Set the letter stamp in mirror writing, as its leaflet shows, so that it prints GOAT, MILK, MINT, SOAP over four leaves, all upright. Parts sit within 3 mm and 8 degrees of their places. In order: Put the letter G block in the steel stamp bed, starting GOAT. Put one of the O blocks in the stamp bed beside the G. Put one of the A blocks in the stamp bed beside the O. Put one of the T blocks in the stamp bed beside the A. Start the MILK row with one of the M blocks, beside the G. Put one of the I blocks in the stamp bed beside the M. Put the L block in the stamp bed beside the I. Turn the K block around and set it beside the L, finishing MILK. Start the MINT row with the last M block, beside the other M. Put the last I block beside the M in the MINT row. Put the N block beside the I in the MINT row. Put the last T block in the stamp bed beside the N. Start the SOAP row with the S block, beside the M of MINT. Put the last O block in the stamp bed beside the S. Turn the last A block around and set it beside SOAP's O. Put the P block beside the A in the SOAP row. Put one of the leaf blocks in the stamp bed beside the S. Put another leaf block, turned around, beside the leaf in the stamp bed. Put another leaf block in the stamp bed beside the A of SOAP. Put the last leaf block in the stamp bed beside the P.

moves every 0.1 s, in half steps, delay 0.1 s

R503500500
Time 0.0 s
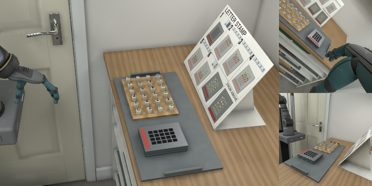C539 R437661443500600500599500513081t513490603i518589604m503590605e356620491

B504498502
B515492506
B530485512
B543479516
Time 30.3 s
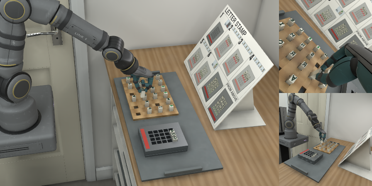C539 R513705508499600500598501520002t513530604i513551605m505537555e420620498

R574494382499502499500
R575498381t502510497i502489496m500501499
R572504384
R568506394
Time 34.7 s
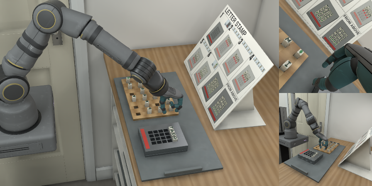C539 R534710496500600500598500522018t513518605i512560605m506537562e440630503

R503518620
R501520592500502500500
R500516565
R500510538
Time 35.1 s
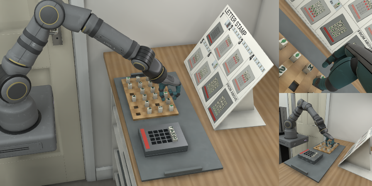C539 R534713512500600500598500521018t513518605i512560605m506537562e439632510

hold
hold
hold
hold
R501510499t500506500i500495500
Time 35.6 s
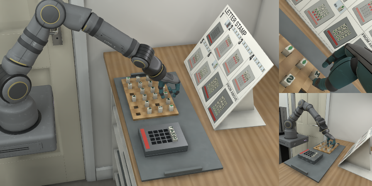C539 R534713515500600500598500521018t513518605i512560605m506537562e439632511

R501518499
R501522499i500495500
R501518499t500505500i500494500
R500512497t500504500i500495500
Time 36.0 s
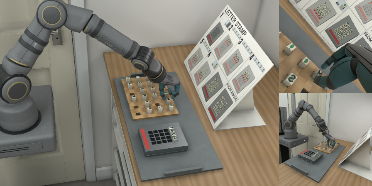C539 R534716515500600500598500521009t513524605i513555605m506537562e440633511

Rt500504500i501494500
Rt500505500i501494500
Rt500505500i501494500
R500500500t500503499i500496499
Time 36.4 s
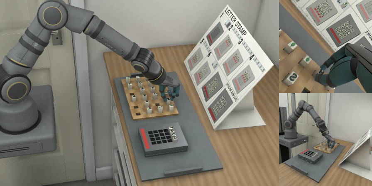C539 R534717515500600500598500521004t513527605i513550606m506537562e440633510

R500498500t501507498i501493497m500500499
R500488500t501511496i502489495m500500497
R500474497
R500454492t501512496i502488496m500500497
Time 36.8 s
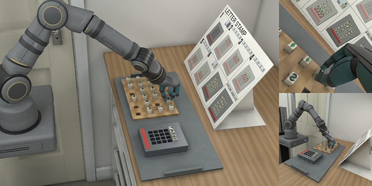C539 R534716515500600500598500521003t513528605i513549605m506537560e440633510

R499442482m500500497
R500446459
R498460436
R496472405m500500497e497488467
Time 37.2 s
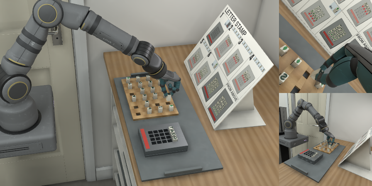C539 R534708510500600500598500521002t513528604i513549606m506537557e437630508

R495478382500502500500
R494482367
R494486358m500500498
R494492355500502500500
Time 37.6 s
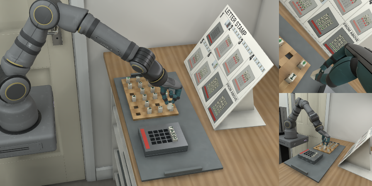C539 R533705494500600500598500520003t513528604i513549606m506537555e438629504

R494498358
R494504370499502501500
R494506385
R495508412500502500500
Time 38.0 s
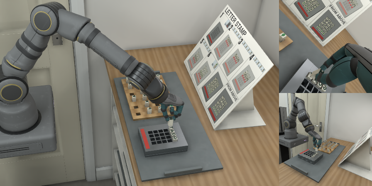C539 R532705470500600500598500519003t513528604i513549606m506537553e442630494

R498508439500502500500
R497516465
R499522482
R500518494
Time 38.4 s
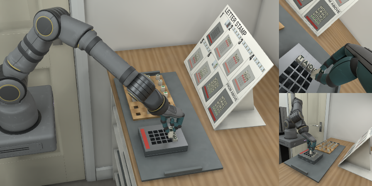C539 R532707463500600500598500519003t513528604i513549606m506537553e444631491

R500512497
hold
hold
hold
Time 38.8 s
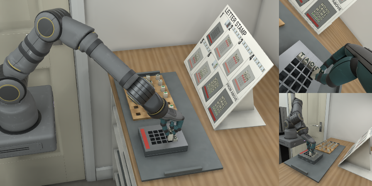C539 R532709462500600500598500518003t513528604i513549606m506537553e444632491

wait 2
R501502501
R501506501
R501510501
R500514500
R500514500
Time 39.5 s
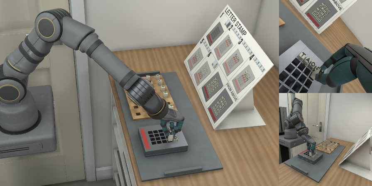C539 R532709463500600500598500518003t513528604i513549606m506537553e445632491

R500514500
R500510500
hold
hold
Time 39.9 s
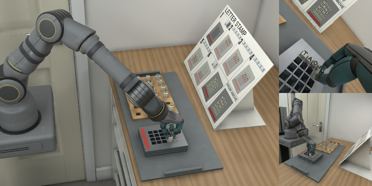C539 R532712463500600500598500519003t513528604i513549606m506537553e445632490

hold
R500502500t501509497i501491497
R500504500t500503499i500497499
Rt500499500i500501500
Rt500499500
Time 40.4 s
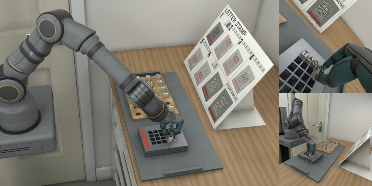C539 R532712463500600500598500518003t513528604i513549606m506537553e445632490

Rt500498500i500502500
R501498499t500498500i500502500
R501490499t500495500i499507500m500500501
R500482503t500492500i499512500m500499504
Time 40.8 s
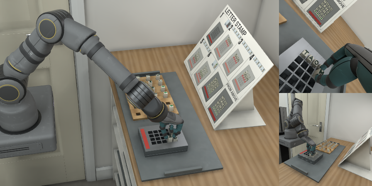C539 R532712463500600500598500518007t513525605i513552606m506537553e445633490

R498480518i500508500
R494482538t500496500m500500506e482488522
R492488565500498500500m500500505e476482530
R490490586m499500505e470480536
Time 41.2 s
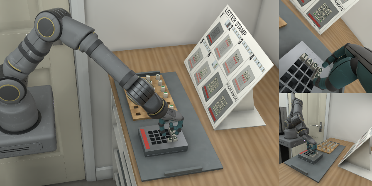C539 R532710466500600500598500518018t512518605i513561606m506536558e443631493

R486494603
R484500613500498500500
R484508618
R484514618500496500500
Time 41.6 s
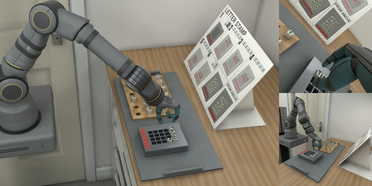C539 R530709479500600500598500519018t512518605i513561606m505536562e439628497

R485520610
R488522596
R489520573
R492516551
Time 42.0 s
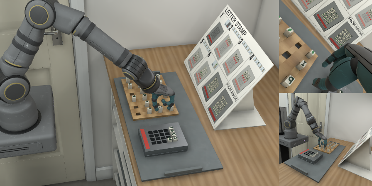C539 R527712498500600500598500521018t512518605i513561606m505536562e435627502

R496510528
hold
hold
hold
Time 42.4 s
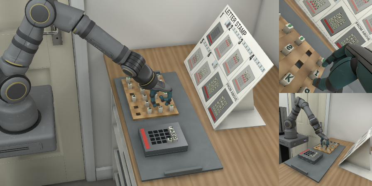C539 R526713503500600500598500521018t512518605i513561606m505536562e434627504

hold
R500508500t500503500i499496500
R500518500t500506500i499494500
R500522500i500494500
R501518499t500505500i500493500
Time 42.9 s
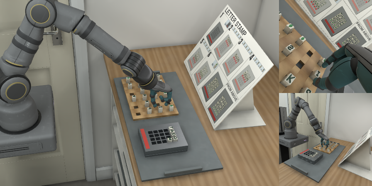C539 R526715503500600500598500521013t512521605i512557606m505536562e435627503

Rt500505500i501493500
R500506500t500505500i500493500
Rt500505500i501493500
Rt500503500
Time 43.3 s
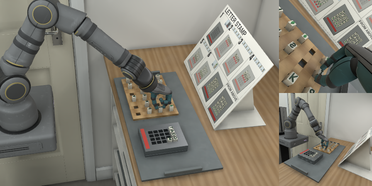C539 R526717504500600500598500521004t513527605i513551606m505536562e436628503

R501500499t500504499i501494498
R501498499t501508497i501490496m501500498
R501488499t501512496i502488495m501500497
R500472497
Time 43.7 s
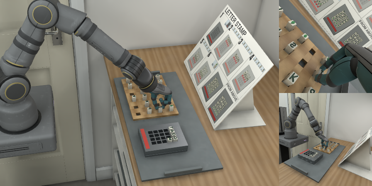C539 R526717503500600500598500521003t512527605i513548606m505536562e436628503

R500454492t501513496i502488496m500500497
R502442482m500500497
R506446462
R509458442e498496489
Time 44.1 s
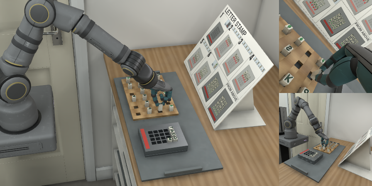C539 R526710502500600500598500521003t512527605i513548606m506537558e433626503

R512470416t502512496m500500497
R514476394500502500500
R514484380
R515490375500504500500m500500498
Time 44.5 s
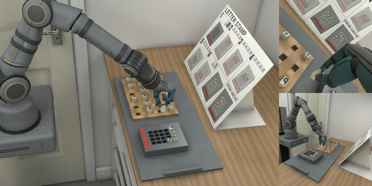C539 R528705490500600500598500521003t513528604i513548606m506537555e435626499

R514500383
R512506399500504500500
R510508423m500501499
R506508445
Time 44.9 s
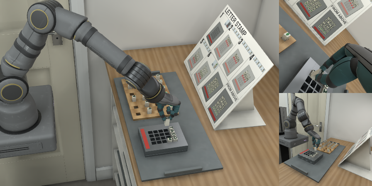C539 R531705472500600500598500519003t513528604i513548606m506537554e440629494

R503514468
R502522485
R502520493
hold
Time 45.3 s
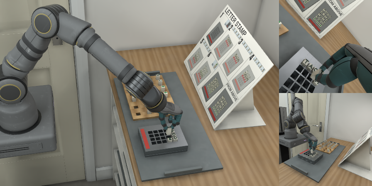C539 R531707467500600500598500518003t513528604i513548606m506538553e442630492

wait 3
R500500500
hold
R499500501
hold
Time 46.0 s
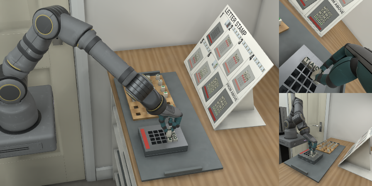C539 R531709466500600500598500518003t513528604i513548606m506538553e443630492

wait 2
R501504501
R504508502
R504512502
R503512500
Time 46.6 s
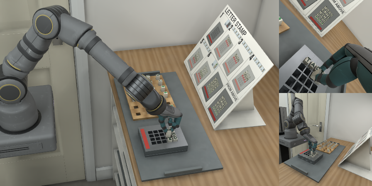C539 R531710467500600500598500518003t513528604i513548606m506538553e443631492

R500514500
R499514499
hold
hold
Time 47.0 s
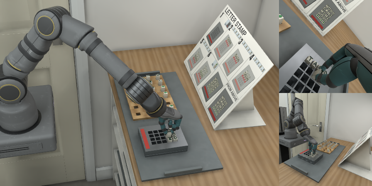C539 R531712467500600500598500518003t513528604i513549606m506538553e444631492

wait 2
R500502500t501509498i501490497
R500504500t500503499i500497499
Rt500499500i500501500
Rt500499500
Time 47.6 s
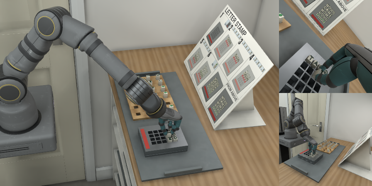C539 R531712467500600500598500518004t512527605i513549606m506538553e444631492

Rt500498500i500502500
R503500500t500498500i499503500
R503492500t500495500i499508500m500500501
R501484504t500491500i499514499m500500503e495498510
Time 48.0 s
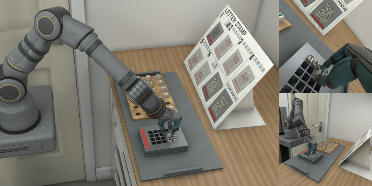C539 R531712467500600500598500518007t512524605i513550606m506538553e444631492

R499480523t501493500i500512499m500499504
R498482548t500497500i500505500m500499507
R498488583500498500500m499499506
R496490610t500501500i500498500
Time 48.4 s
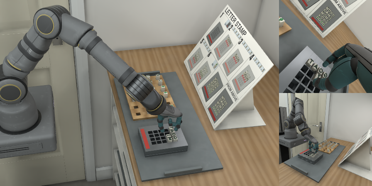C539 R531710471500600500598500518020t512517605i512562605m506536559e442630495

R495492633m500500503
R493494646
R494498653500498500500
R496502654e477502560
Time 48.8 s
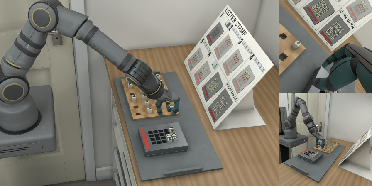C539 R530709491500600500598500519018t512518605i513561605m506536562e436628502

R496506654e481508564
R494510653500498500500e483514570
R494514653e486520573
R494516650e487526575
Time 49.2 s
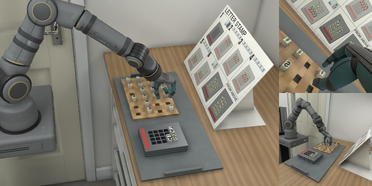C539 R529710515500600499598500520018t512518605i513561605m506536562e434629512

R495518641500498500500e489530570
R494518623e491532563
R496514593501498499500e494528549
R498510565
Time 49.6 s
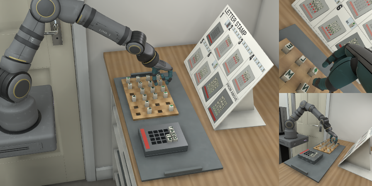C539 R528712534500600499598500520018t512518605i513561605m506536562e432633520

R499506537
hold
hold
hold
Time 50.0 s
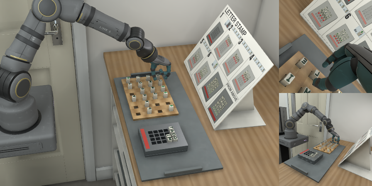C539 R528714543500600500598500521018t512518605i513561605m506536562e431636525

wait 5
R502498496
hold
hold
hold
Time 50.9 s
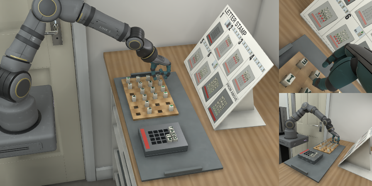C539 R528713543500600500598500521018t512518605i513561605m506536562e432636525

hold
R501510499t500506500i500495500
R501518499
R501522499
R501518499t500505500i500495500
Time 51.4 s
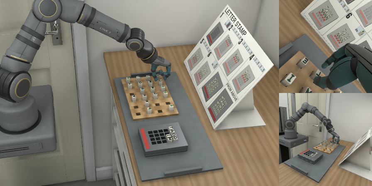C539 R528715543500600500598500521011t513523605i513556605m506536562e432636525

Rt500505500i500495500
Rt500505500i500495500
Rt500505500i501495500
Rt500505500i501495500
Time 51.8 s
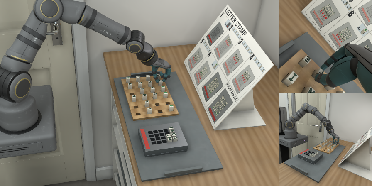C539 R528717543500600500598500521004t513528605i513552606m506536563e433636525

Rt500503499i500497499
R500498500t501507497i501493497m500500498
R500488500t501511496i501490496m500500497
R500474497
